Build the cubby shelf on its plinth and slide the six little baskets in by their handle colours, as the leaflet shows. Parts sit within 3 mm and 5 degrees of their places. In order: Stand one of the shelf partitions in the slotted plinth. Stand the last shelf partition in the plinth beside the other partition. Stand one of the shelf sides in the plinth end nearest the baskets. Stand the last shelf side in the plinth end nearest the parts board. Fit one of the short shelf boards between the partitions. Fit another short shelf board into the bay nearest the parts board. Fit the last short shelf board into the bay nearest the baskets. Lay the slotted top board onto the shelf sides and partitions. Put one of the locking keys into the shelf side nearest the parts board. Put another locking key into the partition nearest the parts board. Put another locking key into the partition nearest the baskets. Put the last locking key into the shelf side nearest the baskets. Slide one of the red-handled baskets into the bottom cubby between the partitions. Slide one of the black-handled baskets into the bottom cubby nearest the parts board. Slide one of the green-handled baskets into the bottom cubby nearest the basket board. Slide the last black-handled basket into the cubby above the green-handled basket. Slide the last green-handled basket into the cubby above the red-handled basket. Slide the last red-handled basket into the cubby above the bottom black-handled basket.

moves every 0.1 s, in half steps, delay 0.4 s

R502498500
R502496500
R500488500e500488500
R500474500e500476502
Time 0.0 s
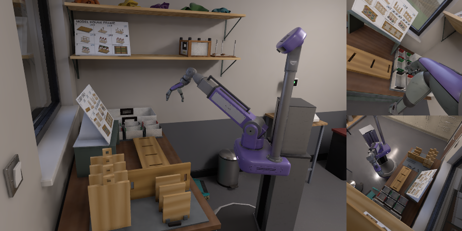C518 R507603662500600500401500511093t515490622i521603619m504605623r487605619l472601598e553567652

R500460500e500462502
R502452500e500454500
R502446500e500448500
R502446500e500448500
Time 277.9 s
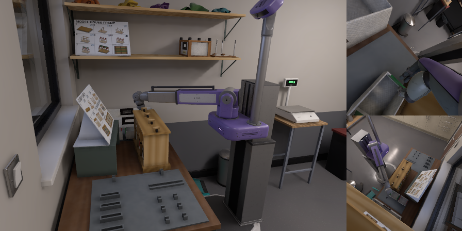C518 R442661684466592478587539530018t514531622i523564623m507564623r491532578l482532570e460601675

R500546500t501505500i500494499m500494500
R502536500t500505500
R502520500t500505500i500495499m500494500
Rt500504500i500496499m500494500
Rt500504500i500496499m500494500
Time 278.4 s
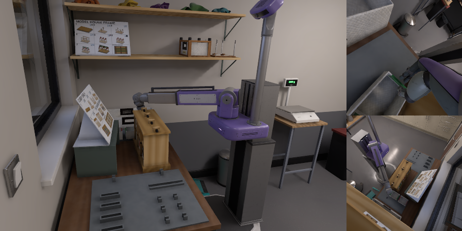C518 R442665684466591478587539529017t515531622i523563623m507564623r491532578l482532570e460604675

R502498499t500500499i500498500m500495500
Rt501507497m499497498r500499499l501500500
Rt502515494i499496499m499495496r500499496l501499497
Rt502520492i498493498m499493495l502499496
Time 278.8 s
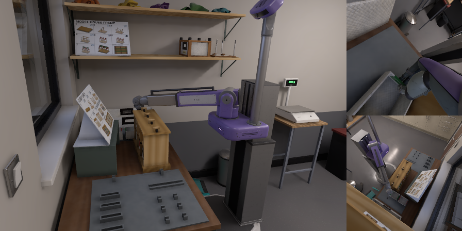C518 R442670685466591477587539529004t515537622i523557622m507556623r491532578l482532570e459609675

Rt502518492r500499496
Ri499492498m499491496r500499496l502500496
Rr500499496l501499496
Rt502517493r500499496l501499496
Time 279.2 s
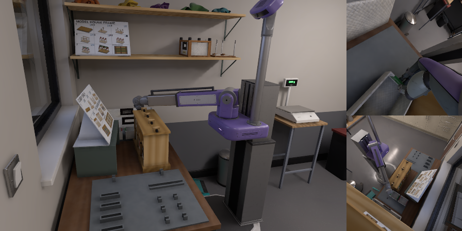C518 R442670684466591477587539529002t515538622i523555621m506554623r491531577l482532569e460609675

Rr500499496l501499496
Rr500499496
Rr500499496l501500498
Rr500499496l500501498
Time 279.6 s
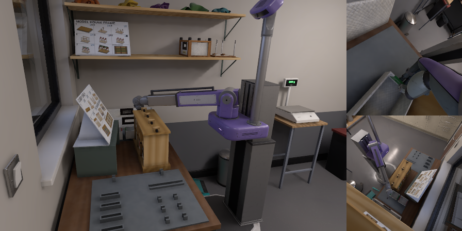C518 R442670684466591477587539529000t515539622i524554621m506554623r491530573l483531564e460609675

R505488505
R513470514r500500496l500501499
R531456531
R551452550
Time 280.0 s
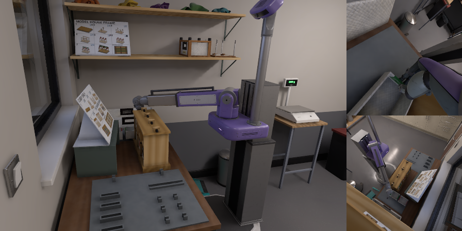C518 R442670684467591477587539529000t515539622i524554621m505554623r492528569l484530559e459609675

R566456564
R570456572
R570456572
R570458572t501518492r500501497
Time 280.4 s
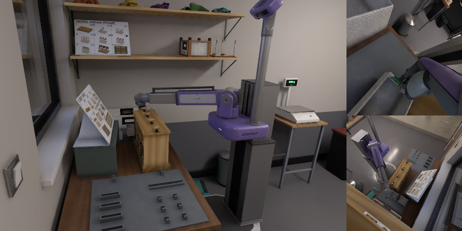C518 R446664689466591477587539529000t515539622i524554621m505554623r492528566l483531557e462605678

R570458572
R571458570
R563462561
R549470550
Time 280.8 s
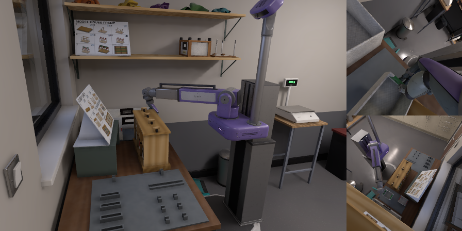C518 R460655703466591477587540529000t515539622i524554621m505554623r492528565l483531557e475597689

R531482531
hold
hold
hold
